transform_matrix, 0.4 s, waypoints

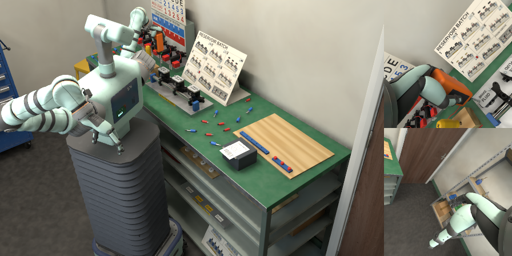R 353 -435 504, 0 0 -100, 100 0 0, 81, tips 13 -10 103, 18 89 104, 3 90 105. L -164 649 272, 0 0 -100, -47 -88 0, 35, tips 17 -15 104, 20 -64 105, 5 -62 105. Base. Camera 1057 -1141 1284, -40 69 -60, 88 47 -4
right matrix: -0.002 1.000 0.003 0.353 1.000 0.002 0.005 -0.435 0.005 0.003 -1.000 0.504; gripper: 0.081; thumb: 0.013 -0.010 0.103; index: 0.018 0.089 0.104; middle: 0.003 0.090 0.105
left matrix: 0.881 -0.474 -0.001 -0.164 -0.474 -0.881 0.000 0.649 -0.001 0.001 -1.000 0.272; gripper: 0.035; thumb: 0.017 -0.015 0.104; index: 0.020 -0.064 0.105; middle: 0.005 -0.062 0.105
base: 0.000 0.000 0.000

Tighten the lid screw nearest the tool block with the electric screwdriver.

right matrix: -0.002 1.000 0.003 0.353 1.000 0.002 0.002 -0.434 0.002 0.003 -1.000 0.504
left matrix: 0.878 -0.479 0.001 -0.164 -0.479 -0.878 -0.001 0.649 0.001 0.001 -1.000 0.267; gripper: 0.019; thumb: 0.016 -0.057 0.086; index: 0.018 -0.041 0.099; middle: 0.004 -0.042 0.097
